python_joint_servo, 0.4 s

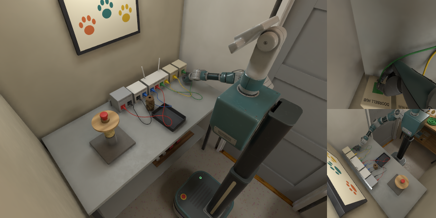R joints 36 50 -53 71 16 -40 -103, 668 -456 45, 86 -51 -7, 1 16 -99, 0, tips 15 39 124, 17 54 126, 7 43 71, -10 40 63, -21 40 57. Torso joints 767. Base. Camera -91 598 961, 48 -49 -73, -70 -71 2
arm.servo_j([0.634, 0.873, -0.917, 1.241, 0.273, -0.704, -1.802])
arm.gripper.move(0.000)
arm.move_thumb(0.015, 0.039, 0.124)
arm.move_index(0.017, 0.054, 0.126)
arm.move_middle(0.007, 0.043, 0.071)
arm.move_ring(-0.010, 0.040, 0.063)
arm.move_little(-0.021, 0.040, 0.057)
torso.move(0.767)
base.move(0.000, 0.000, 0.000)

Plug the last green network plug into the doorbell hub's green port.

arm.servo_j([0.635, 0.873, -0.917, 1.240, 0.274, -0.703, -1.803])
arm.move_thumb(0.017, 0.061, 0.115)
arm.move_index(0.020, 0.032, 0.116)
arm.move_middle(0.007, 0.043, 0.065)
arm.move_ring(-0.010, 0.041, 0.057)
arm.move_little(-0.021, 0.041, 0.052)
